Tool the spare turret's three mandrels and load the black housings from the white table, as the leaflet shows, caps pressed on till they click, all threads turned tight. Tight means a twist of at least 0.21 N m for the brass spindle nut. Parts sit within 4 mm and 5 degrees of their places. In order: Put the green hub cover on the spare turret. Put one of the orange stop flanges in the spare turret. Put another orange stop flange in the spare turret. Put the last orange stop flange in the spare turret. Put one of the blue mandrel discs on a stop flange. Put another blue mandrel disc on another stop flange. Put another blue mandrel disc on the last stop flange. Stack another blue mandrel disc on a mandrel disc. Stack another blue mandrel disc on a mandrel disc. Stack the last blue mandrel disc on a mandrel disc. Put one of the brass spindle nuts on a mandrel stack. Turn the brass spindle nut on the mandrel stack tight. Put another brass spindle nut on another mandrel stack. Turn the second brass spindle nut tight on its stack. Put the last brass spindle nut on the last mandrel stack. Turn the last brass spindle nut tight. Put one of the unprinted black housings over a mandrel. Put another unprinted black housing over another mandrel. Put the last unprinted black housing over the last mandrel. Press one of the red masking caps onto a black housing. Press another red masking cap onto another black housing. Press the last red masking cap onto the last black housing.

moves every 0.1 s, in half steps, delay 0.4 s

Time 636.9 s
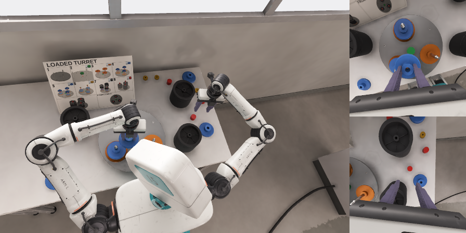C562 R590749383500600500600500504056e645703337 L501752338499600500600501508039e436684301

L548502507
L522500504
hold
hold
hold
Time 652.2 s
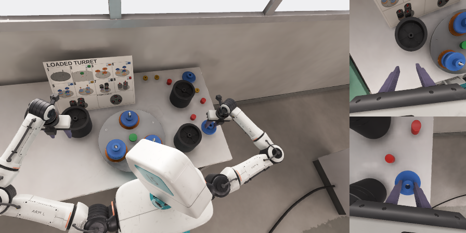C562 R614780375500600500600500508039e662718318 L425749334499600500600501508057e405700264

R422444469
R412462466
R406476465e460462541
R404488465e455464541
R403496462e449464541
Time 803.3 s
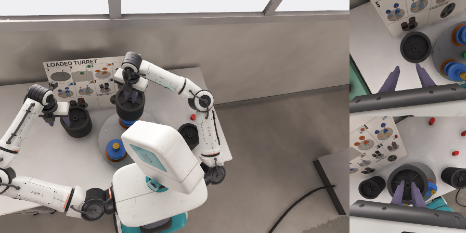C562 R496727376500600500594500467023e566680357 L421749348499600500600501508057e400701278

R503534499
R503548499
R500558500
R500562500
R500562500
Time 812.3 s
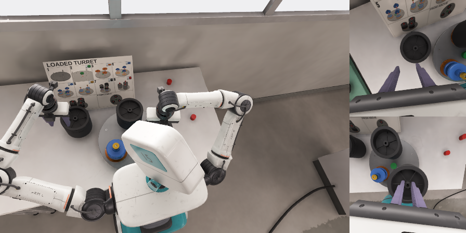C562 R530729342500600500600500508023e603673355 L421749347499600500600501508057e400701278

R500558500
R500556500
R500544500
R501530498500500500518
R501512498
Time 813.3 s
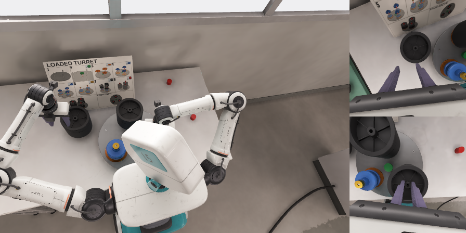C562 R530756342500600500600500508023e602682362 L421749347499600500600501509057e400701278

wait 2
R501484503 L508508514
R506466507 L519516530500500500488
R523452524e535490485 L531528554
R544448542500502500500e556496482 L539536568
R562462557e567512486 L535532560
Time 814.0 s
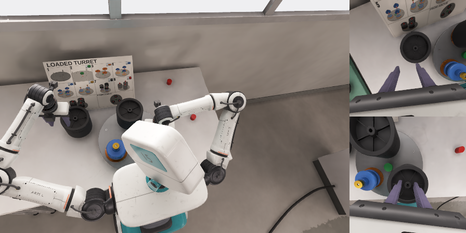C562 R530756342500600500600500508041e602682362 L421749348500600500600500509057e400701278

R569480568e572528488 L525522541
R573498569501502498500e568536489 L512510519
R573506569e564536487
R572510571e559534485
R574510572501502498500e555536484 L500500500
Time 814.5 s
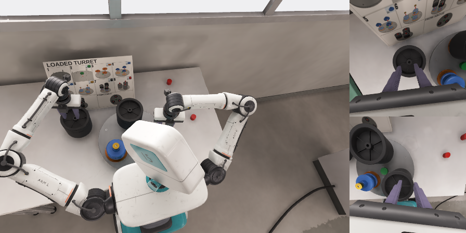C562 R540744352499600500600501507041e613682358 L429757362499600499600501508045e405699291

R574510572e547534483
R574510570e540530483
R573512569501502498500e536526483
R572510571
R572510571503502499500
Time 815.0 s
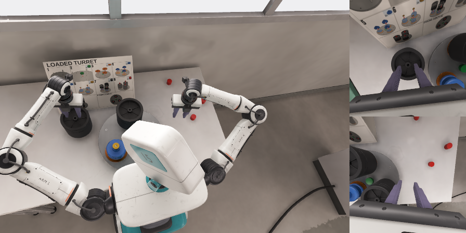C562 R560746372500600500600500506041e631692355 L430758363499600500600501509045e406700293

R568510565
R552508551
R534504534
R515502516
R504500506500502500500
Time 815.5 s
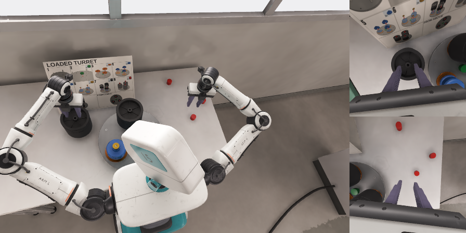C562 R580749391500600500600500504041e640699350 L430758363499600500600500509045e406700293

hold
hold
hold
hold
R498498499
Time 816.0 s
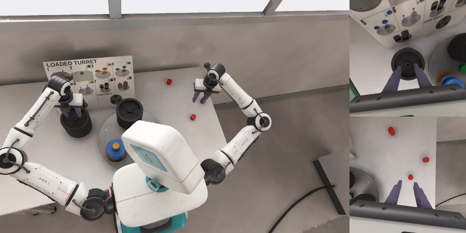C562 R587750397500600500600500503041e642702350 L430758363499600500600500509045e406700293

hold
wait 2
L501522498
L503544499
L501548498
L501540498
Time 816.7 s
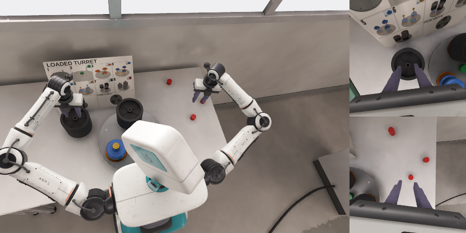C562 R586749397500600500600500503041e642701350 L430758363499600500600501509045e406700293

R500500500 L500522500
L500508500
hold
L500500500500500500460
L500500500500500500460
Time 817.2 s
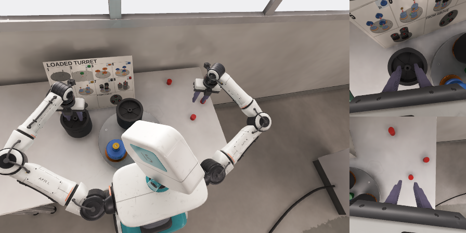C562 R586749397500600500600500503041e642701350 L430768363499600500600501508045e405703293

L500500500500500500460
hold
hold
L500500500500500500477
hold
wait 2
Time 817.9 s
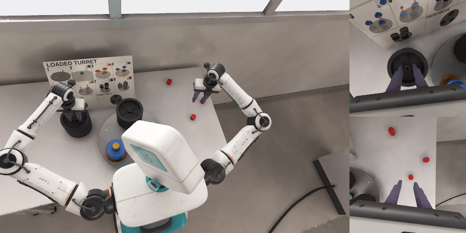C562 R586749397500600500600500503041e642701350 L430768363499600500600501509023e404704293

hold
L500482500
L502460501
R500500500 L504428500e509468499
L508404495e513460500
L519394488e515458499
L528400483e516460502
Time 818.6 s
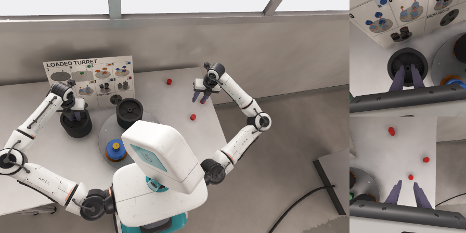C562 R586749397500600500600500503041e642701350 L430767363499600500600501509023e405703293

L542410473e516460497
L558420464e515462495
L572438454e513468494
L581458449e511474493
L585474444499502497500e511476493
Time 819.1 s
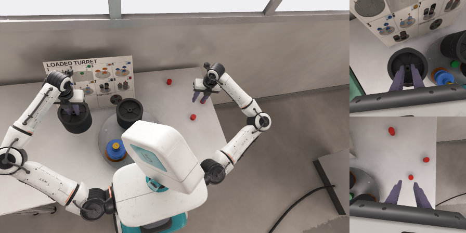C562 R586750397500600500600500503041e642702350 L434743361499600500600501509023e408694293

L587486443e512476496
L590494441e515476501
L592498442e519474505
L589498443e523472506
L584498446e527470508
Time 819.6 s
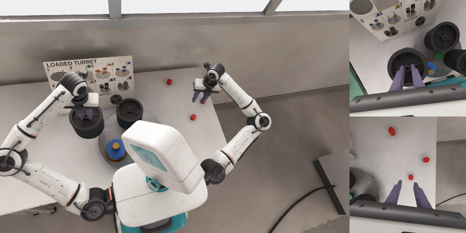C562 R586750397500600500600500503041e642702350 L454728348499600501600501508023e411685291

L566498458
L545498472
L522500487
L508500496
hold
